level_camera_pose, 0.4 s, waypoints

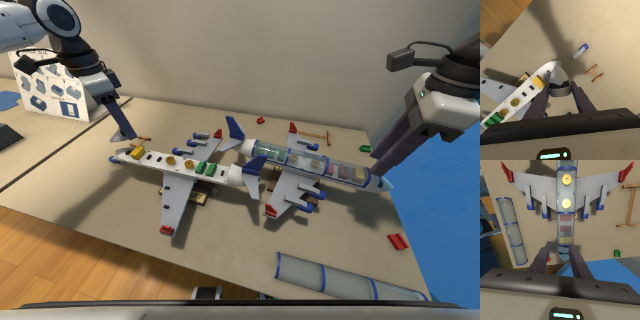R 312 274 235, 0 100 0, 49 0 87, 45. L -341 305 388, 0 100 1, -68 0 73, 55. Base. Head 0 49. Camera 474, 0 75 66, 100 0 0
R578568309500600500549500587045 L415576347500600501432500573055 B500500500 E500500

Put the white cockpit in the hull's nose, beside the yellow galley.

L415577340500600500486500599048
